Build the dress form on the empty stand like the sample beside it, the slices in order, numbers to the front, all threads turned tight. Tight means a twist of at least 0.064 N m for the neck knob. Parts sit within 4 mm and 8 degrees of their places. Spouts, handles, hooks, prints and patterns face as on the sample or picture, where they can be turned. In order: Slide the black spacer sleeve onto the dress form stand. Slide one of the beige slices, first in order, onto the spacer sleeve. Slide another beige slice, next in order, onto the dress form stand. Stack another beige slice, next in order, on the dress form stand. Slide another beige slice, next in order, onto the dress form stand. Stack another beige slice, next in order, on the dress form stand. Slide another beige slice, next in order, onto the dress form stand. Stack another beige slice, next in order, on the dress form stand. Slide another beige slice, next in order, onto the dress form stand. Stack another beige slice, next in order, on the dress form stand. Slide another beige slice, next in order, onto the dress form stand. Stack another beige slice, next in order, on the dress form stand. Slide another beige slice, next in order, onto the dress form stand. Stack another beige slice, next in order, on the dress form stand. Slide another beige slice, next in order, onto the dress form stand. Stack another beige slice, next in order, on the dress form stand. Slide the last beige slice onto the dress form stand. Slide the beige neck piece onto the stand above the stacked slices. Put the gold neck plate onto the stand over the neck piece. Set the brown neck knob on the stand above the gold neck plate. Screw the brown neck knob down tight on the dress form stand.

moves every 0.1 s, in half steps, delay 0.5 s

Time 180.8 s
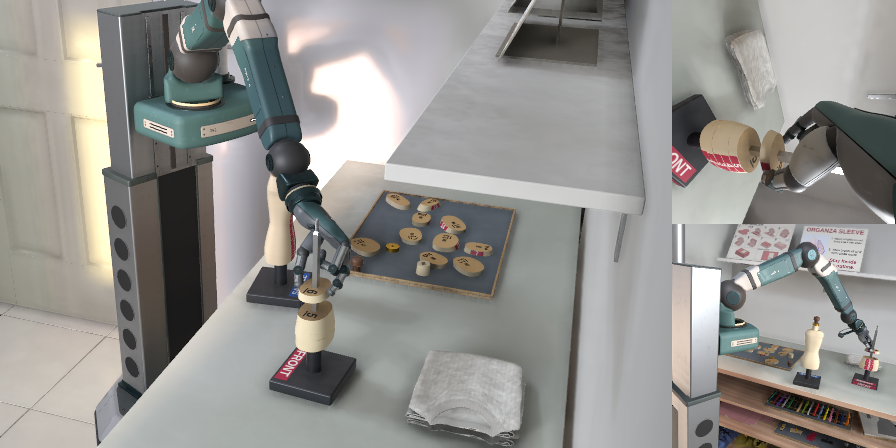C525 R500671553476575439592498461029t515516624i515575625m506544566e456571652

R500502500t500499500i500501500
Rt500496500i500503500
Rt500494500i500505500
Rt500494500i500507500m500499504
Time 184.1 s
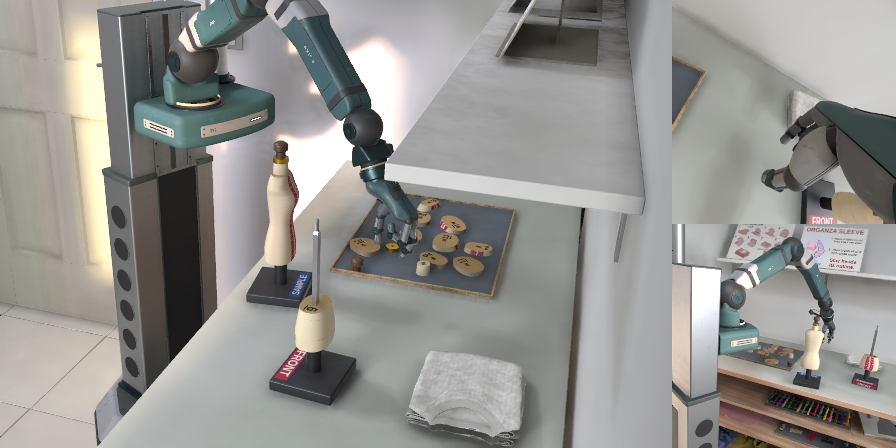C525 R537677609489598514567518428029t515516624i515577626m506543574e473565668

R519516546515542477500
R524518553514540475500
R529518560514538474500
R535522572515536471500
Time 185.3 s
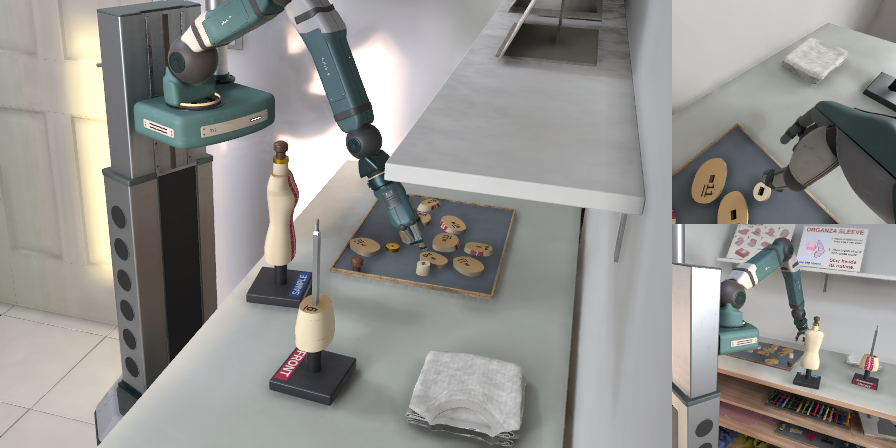C525 R557688645556576532508533406029t515516624i515577626m506543574e484566681

R553532585500482500500
R544538571500486500500
R534542556500490500500
R521536533500494500500
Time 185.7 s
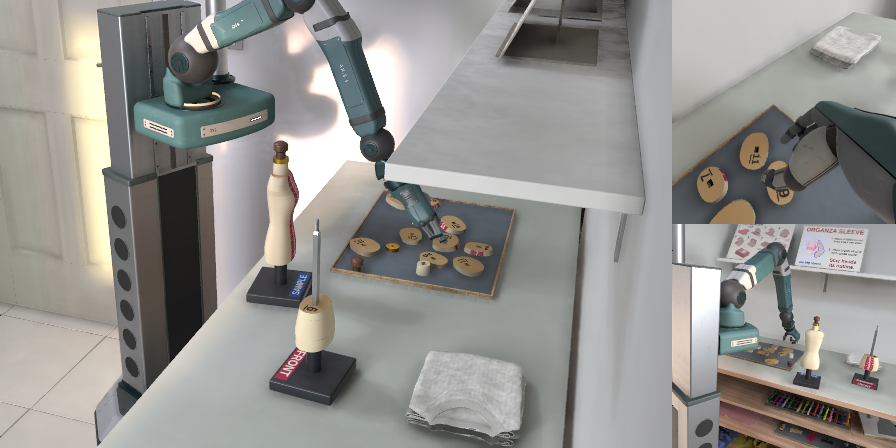C525 R568693662555574538518534408029t515516624i515577626m506543574e490570687

R510528515
R502516506
hold
hold
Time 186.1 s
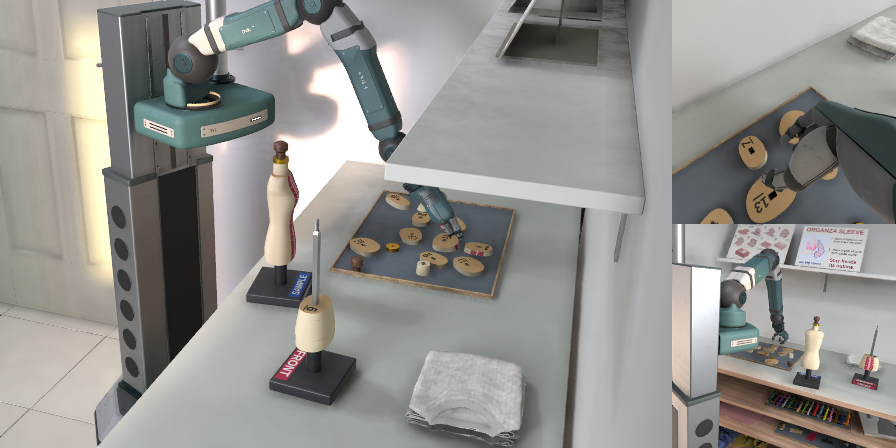C525 R579699680550574545530534411029t515516624i515577626m506543574e497577695

R500500500500500500500
hold
R499504498
R497506499
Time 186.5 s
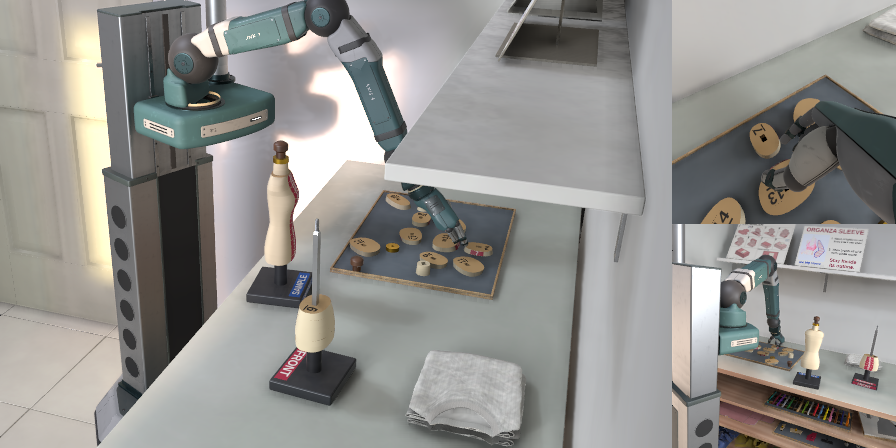C525 R582706684548574547532534412029t515516624i515577626m506543574e500583697

R498512501
R500518500
R500518500
R500514500
R503506503
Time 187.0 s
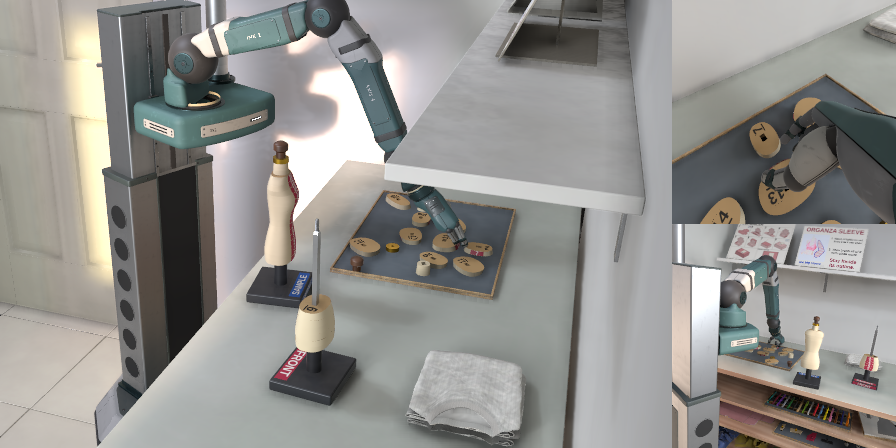C525 R581706684548574547532534412029t515516624i515577626m506543574e501584697

R507500508500498500500
R511500517500496500500
R514500525500494500500
R517500528500494500500
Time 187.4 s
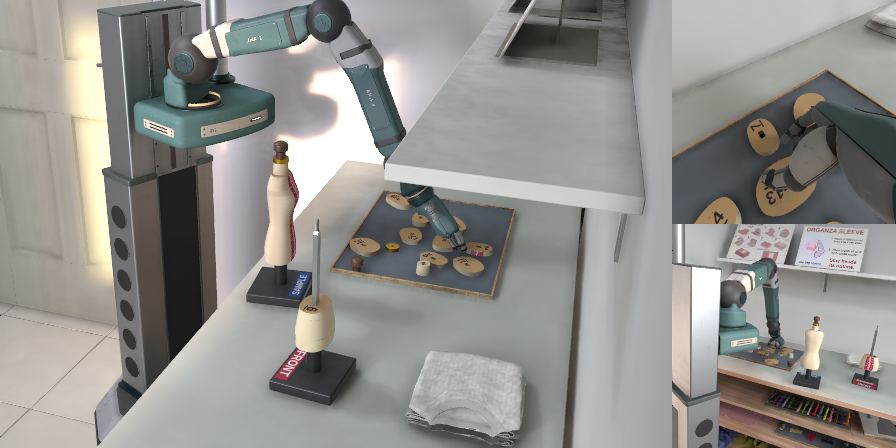C525 R581710684548574547532534412029t515516624i515577626m506543574e501586697

R519500527500494500500
R517500523
R513498517
R505488507500498500500
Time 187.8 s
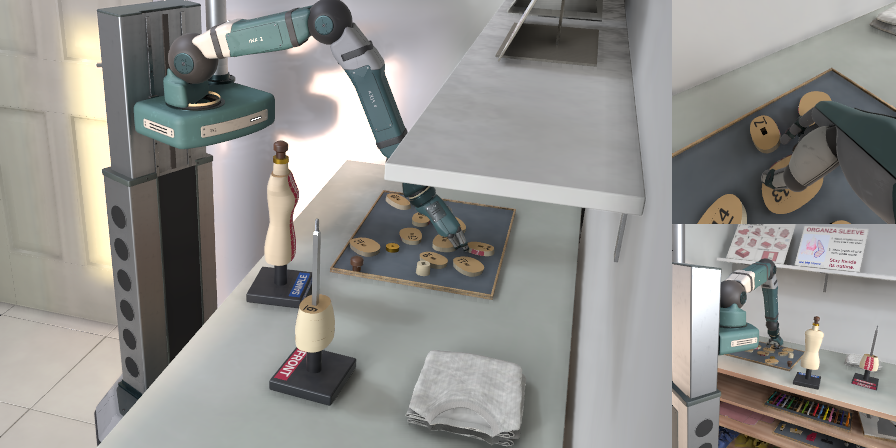C525 R583710688547574548535534413029t515516624i515577626m506543574e502587698

R500476500t500496500i500504500
R502478495499496503500
R508486493496492506500
R514494493488480513500
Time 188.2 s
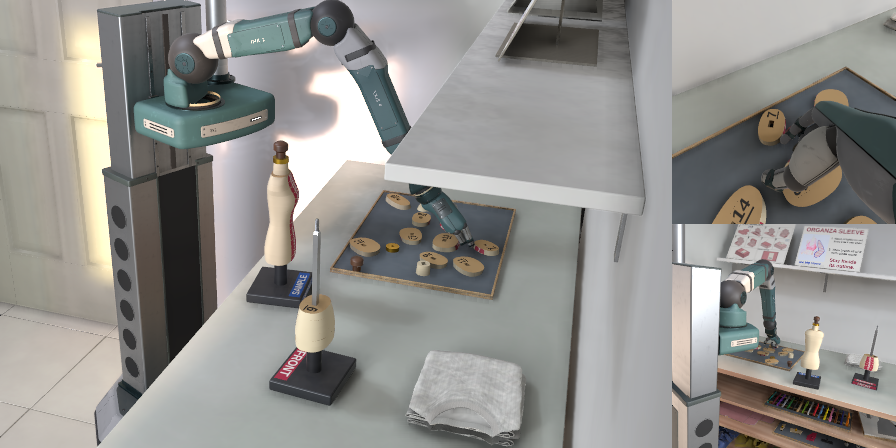C525 R587710692546574549537534414029t515516624i515577626m506543574e503588700

R517496494482468520500i500501500
R517498494478460521500
R519496495476454522500
R518496496475450520500
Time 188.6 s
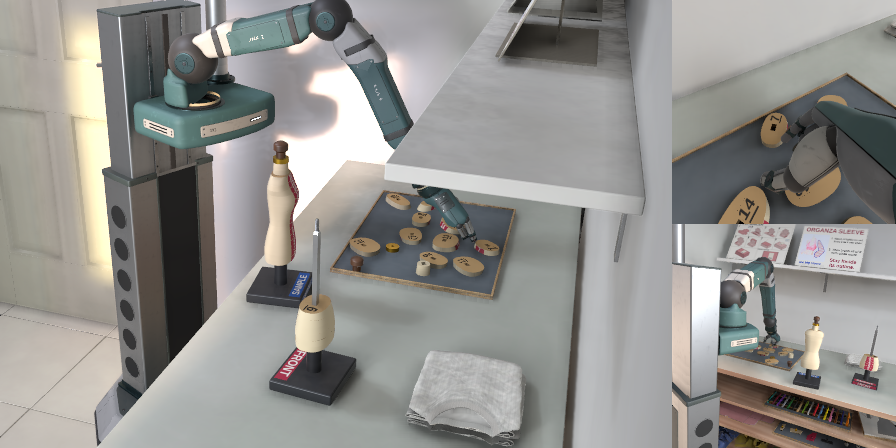C525 R588706692543576549539533414034t515513624i515580626m506543574e502586701

R515498499476448515500
R513498500474448512500
R511500500476446509500
R511498500475446507500
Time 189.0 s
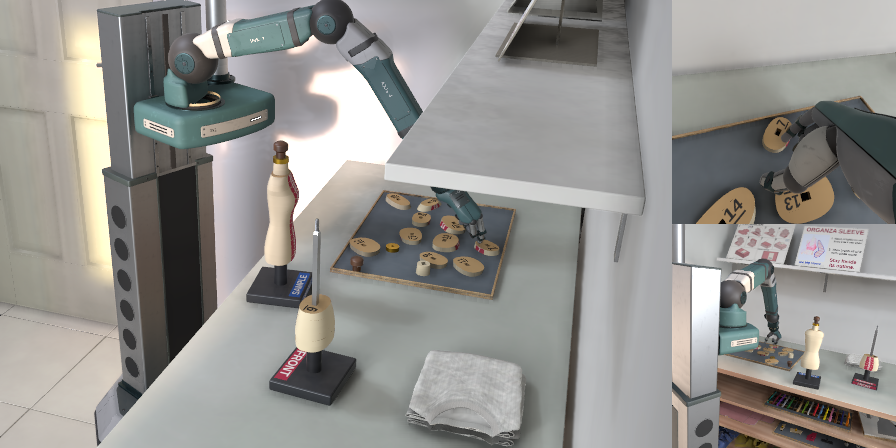C525 R590706690521586546554529421035t515512624i515581626m506543574e503588700

R510498503476446505500
R508500504475446503500
R508500504475446501500
R508500504474448499500
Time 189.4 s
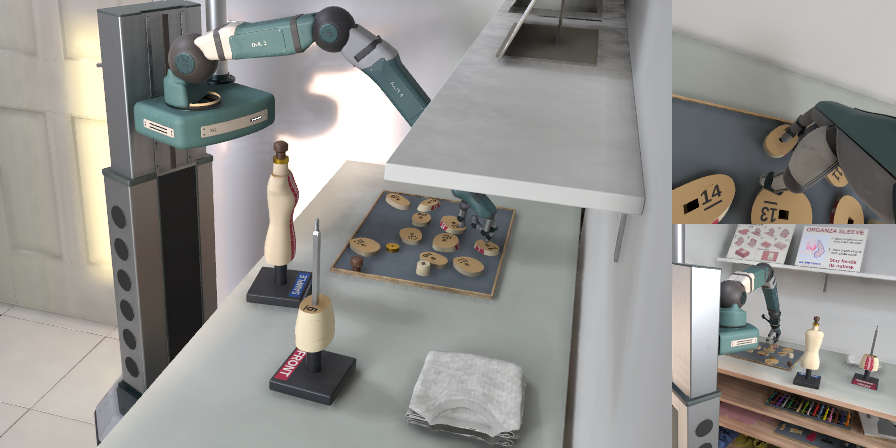C525 R592706689493595529581523446035t515512624i515581626m506543574e505593701

R505500502473448497500
R503500503472448493500
R503500503471450490500
R503502501469452486500
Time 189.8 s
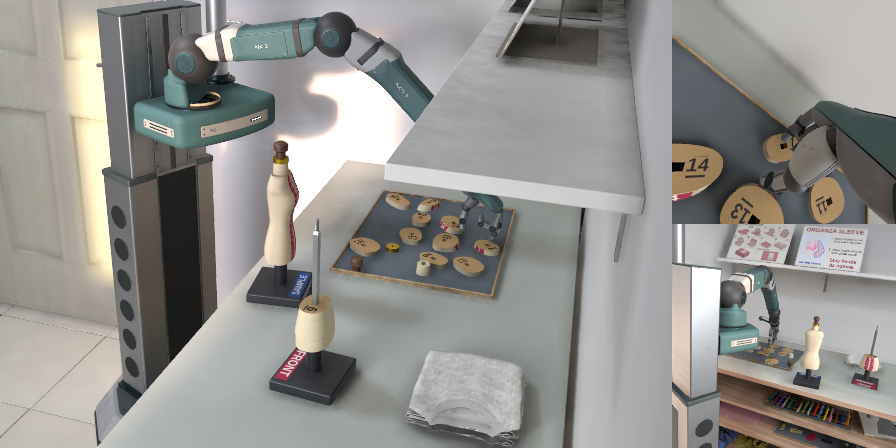C525 R594706689483598509595518474035t515512624i515581626m506543574e505595701

R503502501466454483500
R504504499464456479500
R504504499465462475500
R505504496466468472500
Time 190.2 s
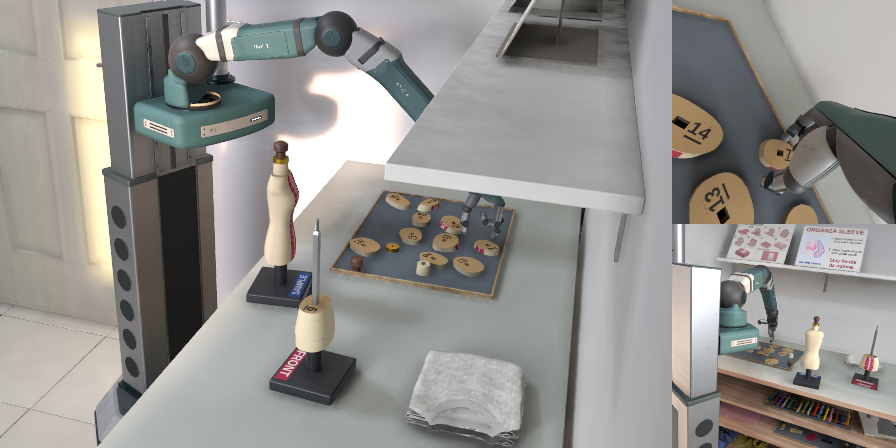C525 R595706688490597479598513513035t515512624i515581626m506543574e505594703

R506504493468472471500
R506506493474480476500
R504504494483488483500
R503502497492496490500
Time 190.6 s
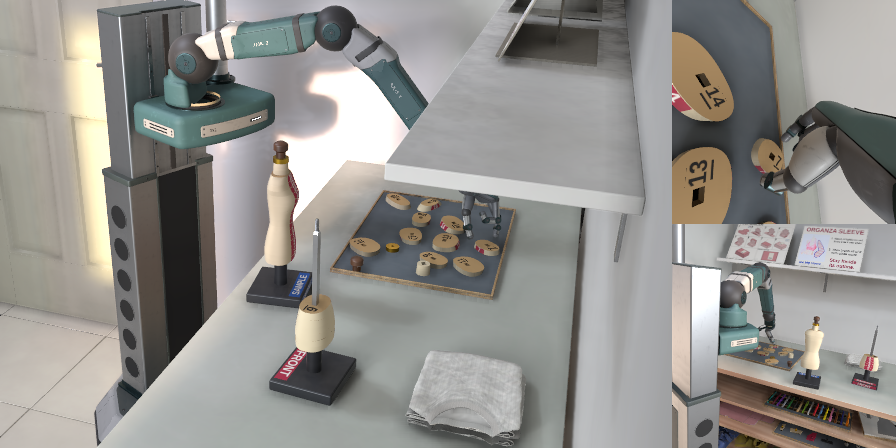C525 R597706687515588456591505541035t515512624i515581626m506543574e505592705

hold
R500500500500500500500
hold
hold
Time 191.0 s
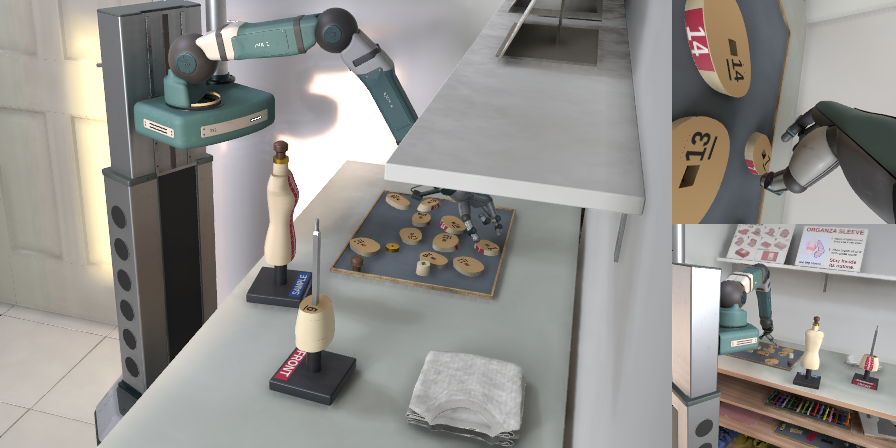C525 R599707686536575444584500554035t515512624i515581626m506543574e505594705

R499502496503504503500
R496504495508506505500
R499508496514510508500
R501512497516512509500
R502514499514510508500
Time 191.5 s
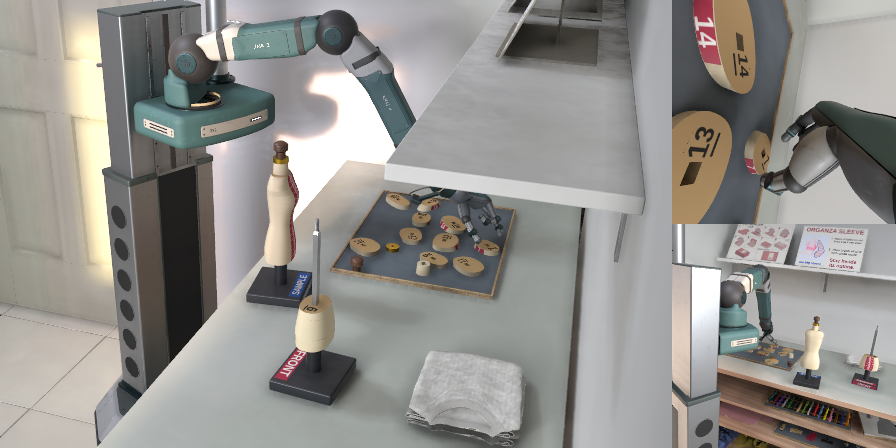C525 R599707686538573443584499555035t515512624i515581626m506543574e506595705

R500514500508506504500
R498514501503502501500
R498514501
R500510500
